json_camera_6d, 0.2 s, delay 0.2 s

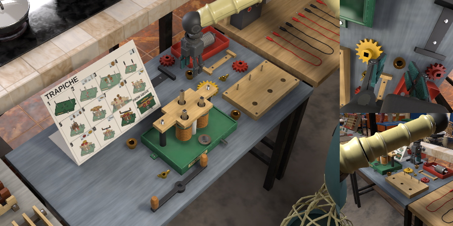R 89 -191 1964, 0 67 75, -71 -53 47, 60. Base. Camera 1407, 0 -66 -75
{"arm": {"position": [0.089, -0.191, 1.964], "rotation": [-0.709, 0.528, -0.468, -0.705, -0.528, 0.473], "gripper": 0.060}, "base": [0.000, 0.000, 0.000]}

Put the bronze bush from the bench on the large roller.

{"arm": {"position": [0.085, -0.193, 1.986], "rotation": [-0.709, 0.527, -0.468, -0.705, -0.534, 0.467], "gripper": 0.060}, "base": [0.000, 0.000, 0.000]}
